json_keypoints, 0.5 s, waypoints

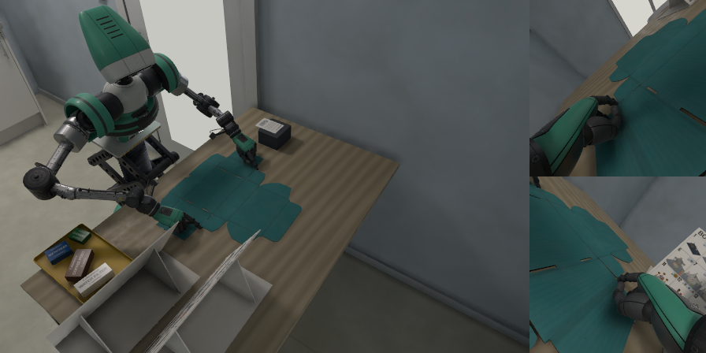R 568 -299 813, 21 7 -98, 92 32 22, 0, tips 33 78 94, 29 112 121, 5 41 64, -10 38 59, -22 37 54. L 577 145 813, 21 -3 -98, -96 17 -21, 0, tips 33 -78 94, 28 -111 121, 5 -40 64, -10 -38 59, -22 -37 55. Base. Camera 1304 -903 1931, -38 62 -69, 86 51 -1
{"right": {"points": [543.3, -307.4, 930.0, 559.2, -302.2, 810.7, 577.6, -295.8, 815.1], "thumb": [32.7, 78.3, 94.3], "index": [28.9, 112.5, 121.1], "middle": [5.4, 40.6, 63.8], "ring": [-10.1, 37.6, 58.7], "little": [-22.2, 37.3, 54.3]}, "left": {"points": [552.1, 149.6, 930.7, 567.7, 147.2, 811.4, 586.9, 143.8, 815.6], "thumb": [32.9, -77.6, 94.4], "index": [27.5, -111.1, 120.8], "middle": [5.2, -39.8, 64.2], "ring": [-9.9, -37.9, 58.9], "little": [-22.2, -37.1, 54.6]}, "base": [0.0, 0.0, 0.000]}

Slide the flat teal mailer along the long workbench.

{"right": {"points": [544.4, -306.7, 927.3, 558.9, -302.2, 807.8, 577.3, -295.7, 812.0], "thumb": [32.7, 77.9, 94.5], "index": [29.3, 107.0, 121.5], "middle": [5.2, 40.2, 64.4], "ring": [-10.1, 37.7, 58.7], "little": [-22.0, 37.3, 54.2]}, "left": {"points": [552.9, 148.0, 928.2, 567.1, 146.0, 808.6, 586.4, 142.4, 812.6], "thumb": [32.4, -78.3, 94.4], "index": [30.7, -105.1, 122.3], "middle": [5.2, -39.8, 64.1], "ring": [-10.0, -37.9, 58.9], "little": [-21.9, -37.0, 54.5]}, "base": [-14.3, -3.4, -0.006]}
